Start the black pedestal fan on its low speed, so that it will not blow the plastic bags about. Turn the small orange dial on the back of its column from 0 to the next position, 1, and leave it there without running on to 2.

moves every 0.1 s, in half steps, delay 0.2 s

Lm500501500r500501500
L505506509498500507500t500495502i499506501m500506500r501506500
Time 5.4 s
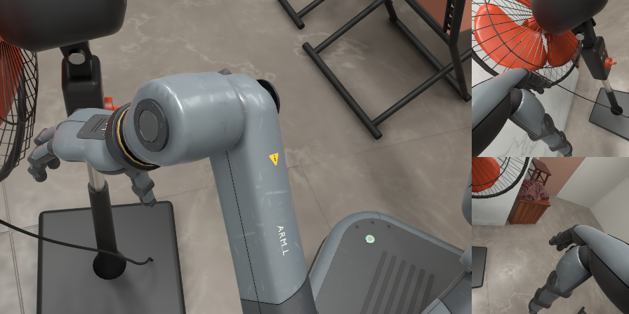C554 R522631462500600499410500543096t517487622i529606624m506607625r482607621e616629483 L481647344501600500590499457096t517513622i529394623m506393625r482393621e547651274

L516514525495502518500t500489502i499511501m500512500r501512500
L528526544491504532500i499511501m500512500r501512500
L538538564486506544500t500489500i499512500m500512500r501512500
L544544572484506551500t500490500i499512500m500512500r501512500
L545546574485508555500t500490500i499511500m500512500r501512500
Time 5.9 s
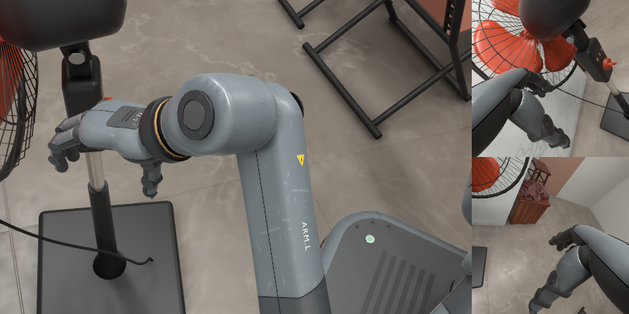C554 R522631462500600499410501543096t517487622i529606624m506607625r482607621e616629483 L485652351483598494588512455081t517502624i528406625m506405625r483405621e549653273

L543546575485508555500t500489500i499510500m500511500r501511500
L541548573484508553500t500490500i500505500m500505500r500505500
L539550574484508553500t500502500i500501500m500501500r500503500
L539550574484508553500t500493499i500506499m500504499
L537552575484508553500t500499500i500502500m500502500
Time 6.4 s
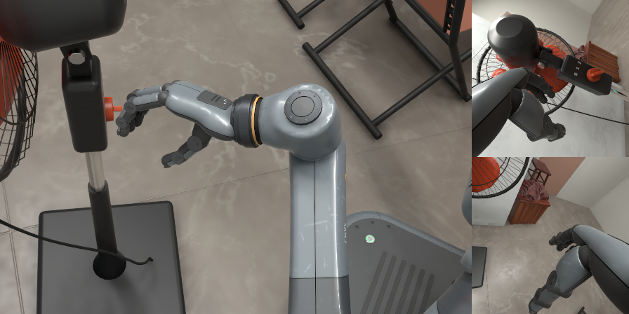C554 R522631462500600499410501543096t517487622i529606624m506607625r482607621e616629483 L495664371438576483570545445051t517487624i527420625m506420625r484420621e550657277

L535552575484508553500t500496500r500501500
L530554574484508553500t500493499i500503500m500502500e489524568
L527554576484508553500t500499500i500499500m500500501e487518575
L516550568487506548500m500499500e489514574
L504544557489506541500m500499500
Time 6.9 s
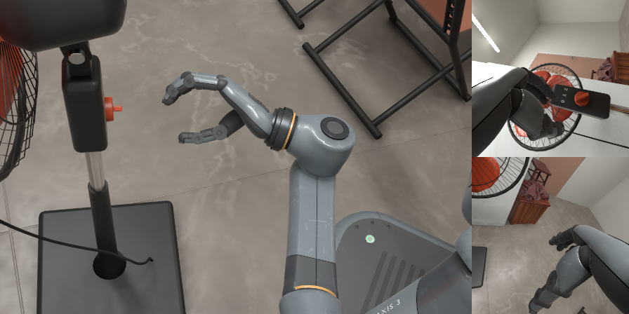C554 R522631462500600499410501543096t517487622i529606624m506607625r482607621e616629483 L503677391408533480538563432042t517482623i526424625m506423624r485422621e549666293

L491532540491506532500
L481518520492504523500
L481508508495502512500
L490504501
hold
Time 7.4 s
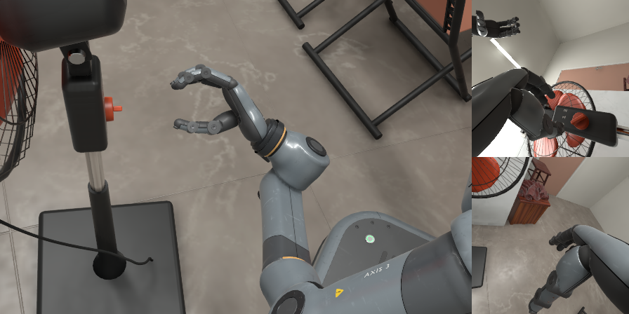C554 R522631462500600499410501543096t517487622i529606624m506607625r482607621e616629483 L502684403402500482514564425046t517484624i526422625m506422625r485422621e546668309

hold
L498500499t500499500i500501500m500501500r500501500
L487504500t500495500i500505500m500505500r500505500
L473506500
L458508498t500495500i500505500m500505500r500505500
L447510497t500495500i500505500m500505500r500505500
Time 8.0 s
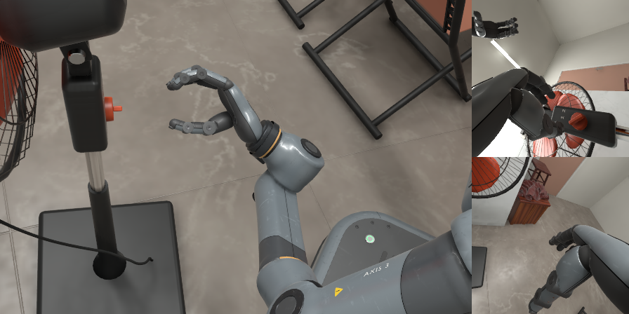C554 R522631462500600499410501543096t517487622i529606624m506607625r482607621e616629483 L500685403401500483513564424043t517483624i526423625m506423625r485423621e546668309

L444508496500498500500i500505500m500505500r500505500
L446506495t500496500i500505500m500505500r500505500
L455504495t500495500i500505500m500505500r500505500
L465502494t500495500i500505500m500505500r500505500
L476500497t500495500i500505500m500505500r500505500
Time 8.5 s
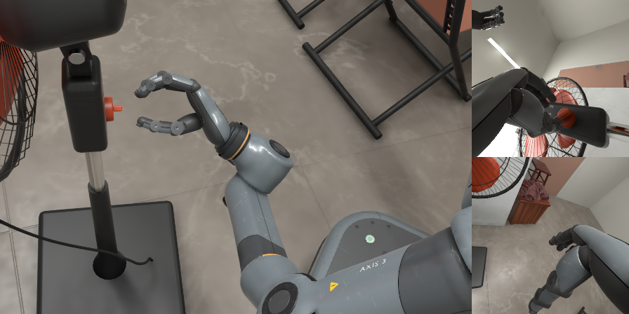C554 R522631462500600499410501543096t517487622i529606624m506607625r482607621e616629483 L487687402402500482514564425028t517476624i525432625m506431625r485431621e543665310

L482500497t500495500i500505500m500505500r500506500
L489500497t500495500i500505500m500505500r500506500
L493500498t500495500i500505500m500505500r501506500
Lt500495500i499505500m500505500r501506500
Lt500495500i499506500m500505500r501506500
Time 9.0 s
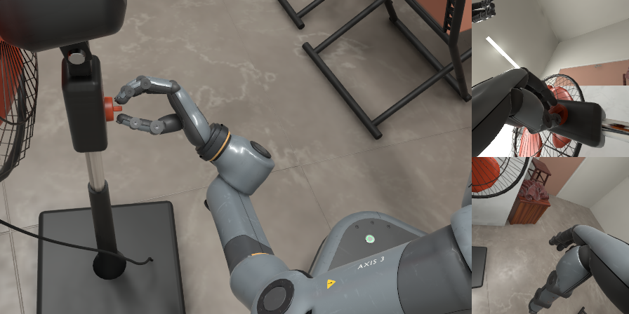C554 R522631462500600499410501543096t517487622i529606624m506607625r482607621e616629483 L480688400402500482514564425013t517469624i525439625m506439625r486440621e541664311

L500500500t500495500i500504500m500500499r500505500
Lt500494498i500504499m500502499r500504500
Lt502482493i499510495m500506497
Lt503472487i499516492m500510496
L500500500498500501500t504469485i499518491m500510495
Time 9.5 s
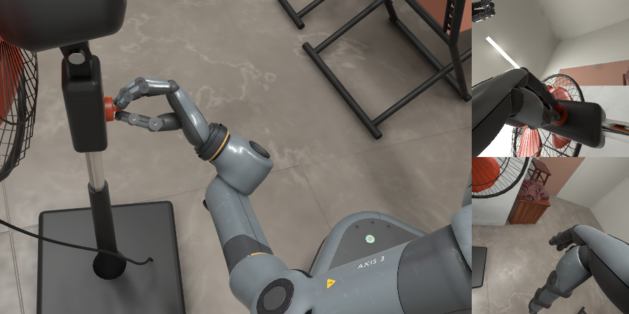C554 R522631462500600499410501543096t517487622i529606624m506607625r482607621e616629483 L480688401402500482514564425005t517464624i524443626m506442625r487448621e541664311

L500500500491500498500i498519491m500511495r500501500
L500498500482500497500
L500498500472500496500
L500498500465500494500
L500498500462500492500e486482479
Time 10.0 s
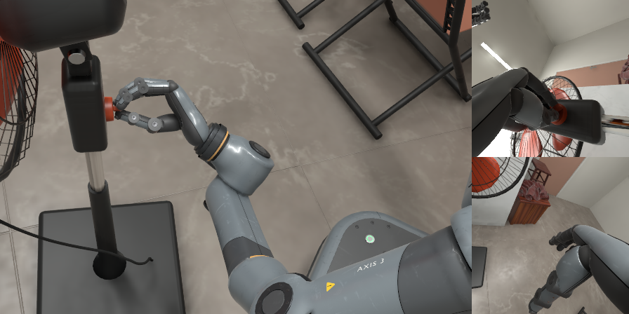C554 R522631462500600499410501543096t517487622i529606624m506607625r482607621e616629483 L480688400402500482515556419002t517462623i524444625m506443624r487450621e541663309

L501498502460500493500
L501498502458500494500
L501498502460500493500
L501498502462500492500
L501498502467500493500
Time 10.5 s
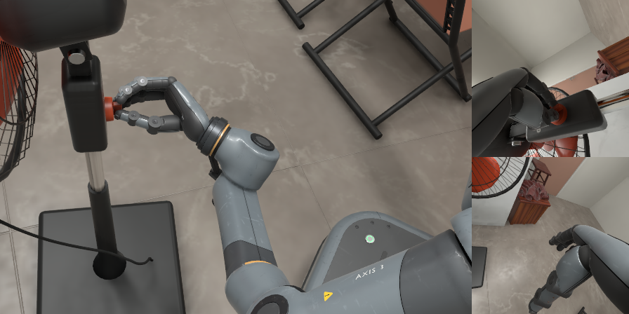C554 R522631462500600499410501543096t517487622i529606624m506607625r482607621e616629483 L480688400402500482517522404002t516462623i524444624m506443625r487450621e538660304

L501498502475500495500
L501498502482500497500
L501498502491500498500
hold
L501498502500500500500
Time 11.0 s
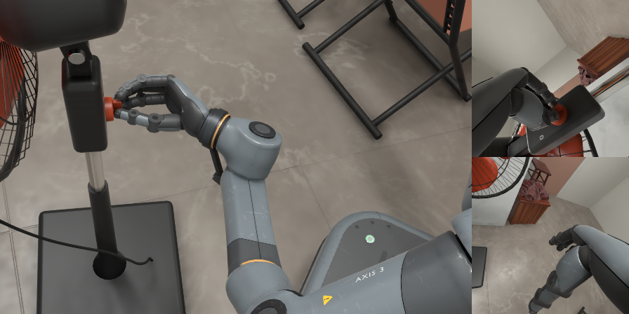C554 R522631462500600499410501543096t517487622i529606624m506607625r482607621e616629483 L480688400402500482518497402002t516462623i524444624m506444625r487450621e537658302

hold
Lt506470485i499518492
hold
hold
Lt504477490i499514494m500507496
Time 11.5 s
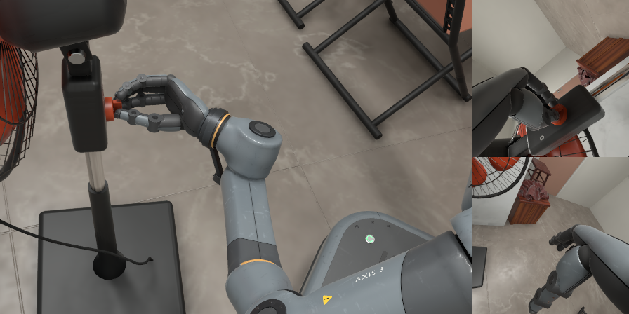C554 R522631462500600499410501543096t517487622i529606624m506607625r482607621e616629483 L480688400402500483517496402002t517462623i524444624m506444624r487450621e537657301

Lt501492497i500505498m500503499
L505498503t500501500i500499500m500499500r500499500
L509498503t500501500r500498500
L518500503t500501500i500498500m500498500r500497500
L528500504t500501500i500498500m500497500r500497500
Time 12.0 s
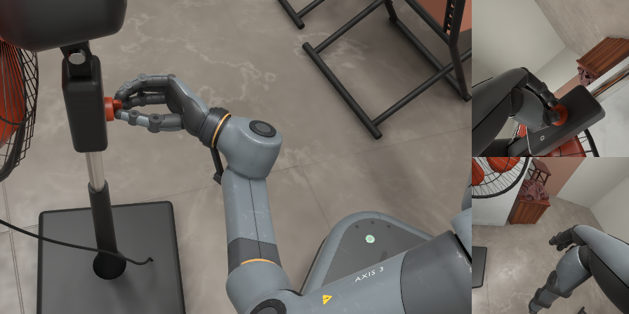C554 R522631462500600499410501543096t517487622i529606624m506607625r482607621e616629483 L480688400402500482517496402006t517465624i524443625m506443625r487449621e537658302

L542500506t500505500i501494500m500494500r499493500
L557502510t500510500i501489500m500489500r499487500e511514509
L570502512t500514500i501485500m500487500r499484500e514518512
L577500513t500517500i502483500m500486500r498483500e519522515
L575500513t500518500i502482500m500485500r498483500
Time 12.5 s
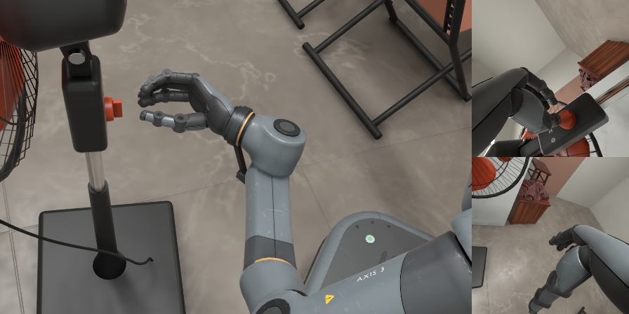C554 R522631462500600499410501543096t517487622i529606624m506607625r482607621e616629483 L492688403402500483517496402021t517472624i525435625m506434624r486438621e539660303

L566500512t500518500i502482500m500483500r498480500
L553500509t500518500i502482500m500481500r498483501
L537500506t500517500i502483500m500480500r498481500
L518500503t500516498i501488500m500482500r499484499
L504500501t500511498i501493499m500488500
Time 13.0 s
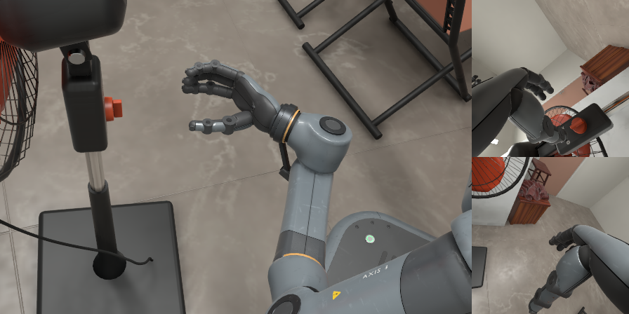C554 R522631462500600499410501543096t517487622i529606624m506607625r482607621e616629483 L509688406402500483517496402076t517499624i528406625m506408625r484410622e544666306

Li500496499r499492499
hold
hold
Lr500499500
hold
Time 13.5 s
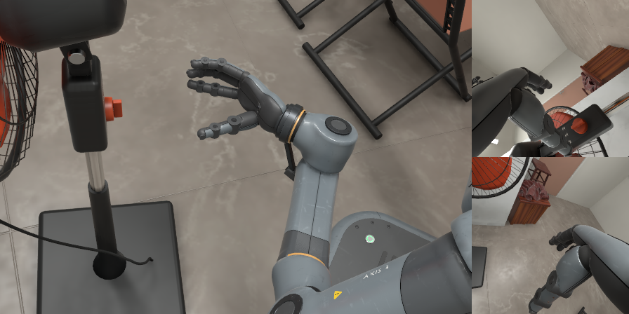C554 R522631462500600499410501543096t517487622i529606624m506607625r482607621e616629483 L510688406402500483517496402096t517513622i529396624m506393625r482394621e545667307

hold
hold
hold
hold
hold
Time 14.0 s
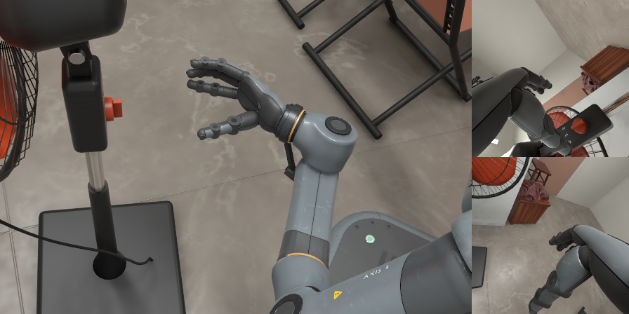C554 R522631462500600499410501543096t517487622i529606624m506607625r482607621e616629483 L510688406402500483517496402096t517513622i529396624m506393625r482393621e545667307

hold
hold
hold
hold
hold
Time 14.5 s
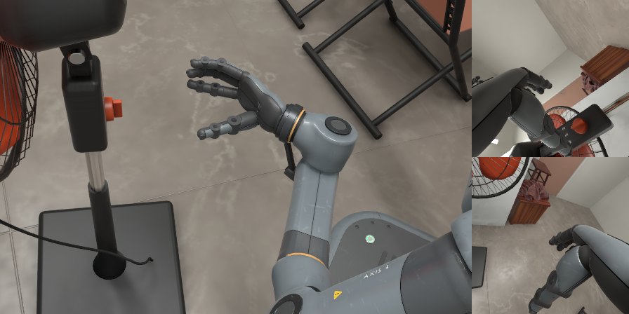C554 R522631462500600499410501543096t517487622i529606624m506607625r482607621e616629483 L510688406402500483517496402096t517513622i529396624m506393625r482393621e545667307

hold
hold
hold
hold
hold
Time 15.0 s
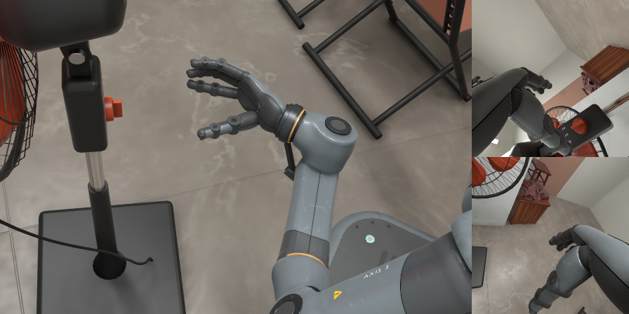C554 R522631462500600499410501543096t517487622i529606624m506607625r482607621e616629483 L510688406402500483517496402096t517513622i529396624m506393625r482393621e545667307

hold
hold
hold
hold
hold
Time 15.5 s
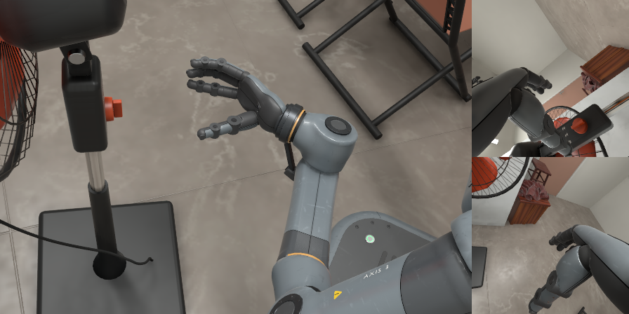C554 R522631462500600499410501543096t517487622i529606624m506607625r482607621e616629483 L510688406402500483517496402096t517513622i529396624m506393625r482393621e545667307

hold
hold
hold
hold
hold
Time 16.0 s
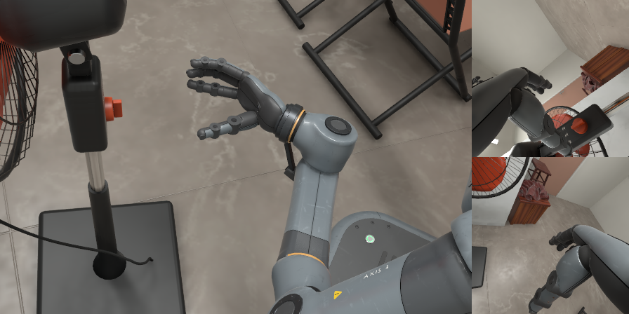C554 R522631462500600499410501543096t517487622i529606624m506607625r482607621e616629483 L510688406402500483517496402096t517513622i529396624m506393625r482393621e545667307

hold
hold
hold
hold
hold
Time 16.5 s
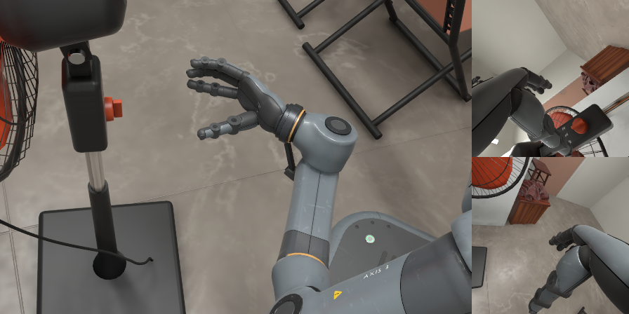C554 R522631462500600499410501543096t517487622i529606624m506607625r482607621e616629483 L510688406402500483517496402096t517513622i529396624m506393625r482393621e545667307

hold
hold
hold
hold
hold
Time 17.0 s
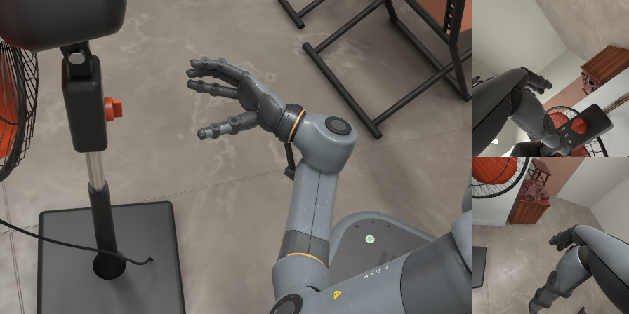C554 R522631462500600499410501543096t517487622i529606624m506607625r482607621e616629483 L510688406402500483517496402096t517513622i529396624m506393625r482393621e545667307

hold
hold
hold
hold
hold
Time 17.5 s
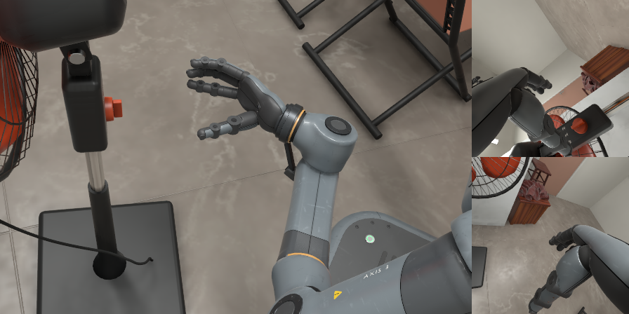C554 R522631462500600499410501543096t517487622i529606624m506607625r482607621e616629483 L510688406402500483517496402096t517513622i529396624m506393625r482393621e545667307

hold
hold
hold
hold
hold
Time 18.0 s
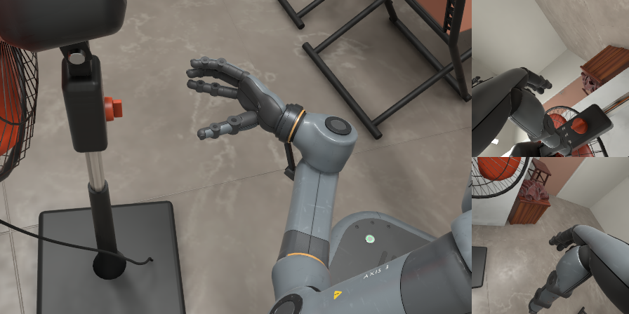C554 R522631462500600499410501543096t517487622i529606624m506607625r482607621e616629483 L510688406402500483517496402096t517513622i529396624m506393625r482393621e545667307

done
